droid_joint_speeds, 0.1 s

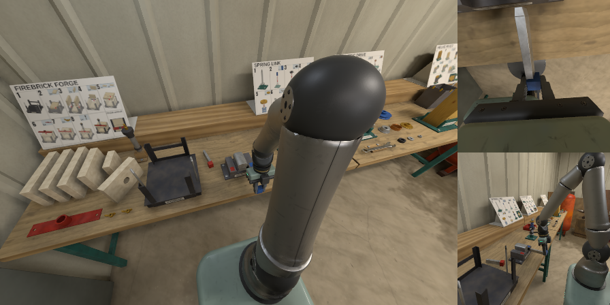R joints 13 10 -4 139 -4 43 -14, 302 -92 56, -20 0 -98, 0 -100 0, 26. Torso joints 444. Camera 10 129 655, 66 -18 -73, -27 -96 0

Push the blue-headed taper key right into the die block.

[-0.01, 0.04, 0.01, -0.06, 0.01, 0.02, 0.01, 0.86, 0.000]
